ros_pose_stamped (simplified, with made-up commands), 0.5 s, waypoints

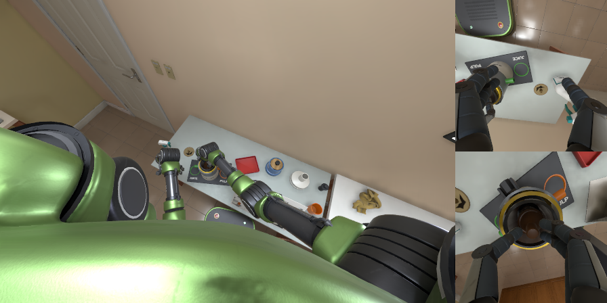R 422 230 201, -4 -7 -100, -35 -93 8, 27, tips 0 -23 146, 12 21 147, -12 22 147. L 319 398 276, 0 0 -100, 15 99 0, 103, tips 0 60 146, 12 -60 147, -12 -60 147. Base. Camera 93 16 1116, 43 10 -90, 22 -97 0
right_pose: {position: {x: 0.4222, y: 0.2303, z: 0.2013}, orientation: {x: 0.983, y: -0.181, z: -0.015, w: 0.036}}
right_gripper: {position: 0.0271}
right_thumb: {thumb_x: 0.0000, thumb_y: -0.0226, thumb_z: 0.1455}
right_index: {index_x: 0.0115, index_y: 0.0214, index_z: 0.1466}
right_middle: {middle_x: -0.0115, middle_y: 0.0217, middle_z: 0.1468}
left_pose: {position: {x: 0.3192, y: 0.3985, z: 0.2764}, orientation: {x: 0.077, y: 0.997, z: -0.001, w: 0.001}}
left_gripper: {position: 0.1031}
left_thumb: {thumb_x: 0.0000, thumb_y: 0.0604, thumb_z: 0.1455}
left_index: {index_x: 0.0115, index_y: -0.0600, index_z: 0.1467}
left_middle: {middle_x: -0.0115, middle_y: -0.0596, middle_z: 0.1468}
base: {forward: 0.0000, left: 0.0000, turn_left: 0.000}

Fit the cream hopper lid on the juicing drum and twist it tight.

right_pose: {position: {x: 0.4303, y: 0.1910, z: 0.2762}, orientation: {x: 0.976, y: -0.212, z: -0.025, w: 0.039}}
right_gripper: {position: 0.0613}
right_thumb: {thumb_x: 0.0000, thumb_y: -0.0433, thumb_z: 0.1455}
right_index: {index_x: 0.0115, index_y: 0.0420, index_z: 0.1466}
right_middle: {middle_x: -0.0115, middle_y: 0.0423, middle_z: 0.1468}
left_gripper: {position: 0.1035}
left_thumb: {thumb_x: 0.0000, thumb_y: 0.0606, thumb_z: 0.1455}
left_index: {index_x: 0.0115, index_y: -0.0601, index_z: 0.1468}
left_middle: {middle_x: -0.0115, middle_y: -0.0603, middle_z: 0.1466}
base: {forward: 0.0001, left: 0.0000, turn_left: 0.000}
